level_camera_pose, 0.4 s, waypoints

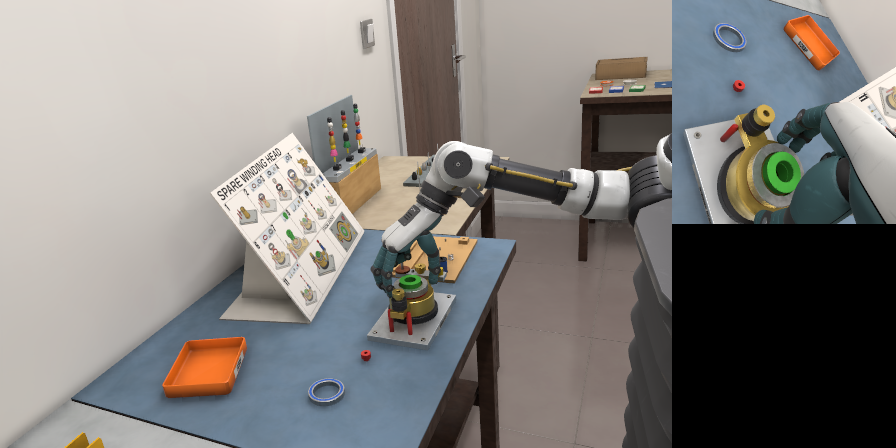R 69 492 916, 0 100 -1, -97 0 -25, 67, tips 14 6 124, 24 88 126, 6 88 125, -10 40 60, -21 39 53. Base. Camera 567, -5 37 93, 99 13 0
R517623479500600499403500475067t500500500i500500500m500500500r500500500l500500500 B500500500

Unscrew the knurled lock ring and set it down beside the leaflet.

R517623479500600500418500557063t500504500i500496500m500495500r500500505l500500506
